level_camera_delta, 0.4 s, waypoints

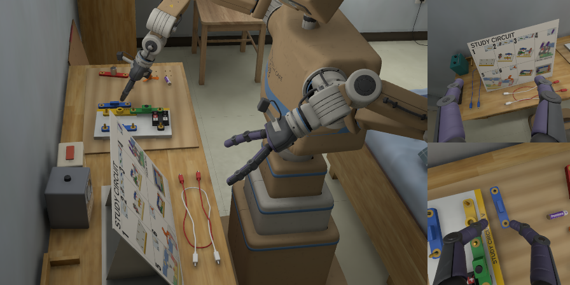R -252 945 1502, -44 89 9, 18 -1 98, 38, tips 0 -28 146, 0 27 147. L 76 689 848, -81 58 -8, -1 12 99, 126, tips 0 75 146, 0 -74 147. Base. Camera 1016, 3 60 80, 100 -5 0

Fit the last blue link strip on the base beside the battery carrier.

R477517515499459506499t500500500i500500500 L500500500500500500500
